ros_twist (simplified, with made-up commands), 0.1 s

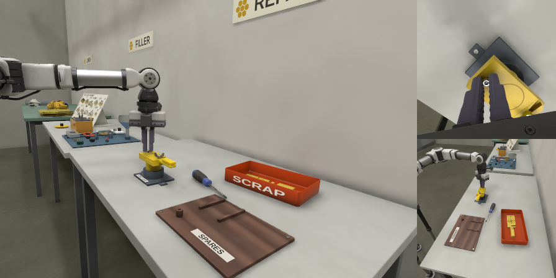R 716 203 94, -1 1 -100, 69 -72 -1, 8. Base. Camera 237 -450 285, 76 62 -19, 64 -77 4

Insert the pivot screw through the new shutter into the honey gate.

twist: {linear: {x: 0.000, y: 0.000, z: 0.000}, angular: {x: -0.03, y: 0.02, z: -2.09}}
gripper: {position: 0.000}
cmd_vel: {linear: {x: 0.000, y: 0.000}, angular: {z: 0.00}}
